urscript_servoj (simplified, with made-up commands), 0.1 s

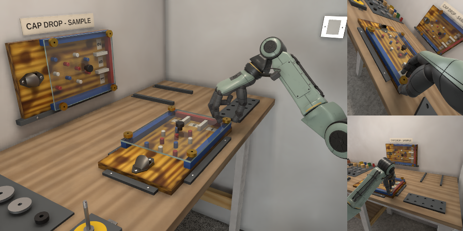R joints -11 13 115 33 -102 -43, 519 213 65, 1 3 -100, 35 94 4, 36, tips 18 28 149, 31 84 150, 8 84 150, -13 49 79. Torso joints 644. Base. Camera -286 685 455, 87 -30 -39, -33 -95 0
servoj([-0.2006, 0.2201, 2.0157, 0.5787, -1.7859, -0.7522])
rq_move(175)
set_thumb([0.018, 0.028, 0.149])
set_index([0.031, 0.084, 0.150])
set_middle([0.008, 0.084, 0.150])
set_ring([-0.013, 0.049, 0.079])
set_torso([0.644])
set_base([0.000, 0.000, 0.0000])

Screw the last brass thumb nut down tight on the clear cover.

servoj([-0.2061, 0.2257, 2.0085, 0.5678, -1.7881, -0.7471])
set_thumb([0.019, 0.029, 0.149])
set_base([0.000, 0.000, 0.0003])
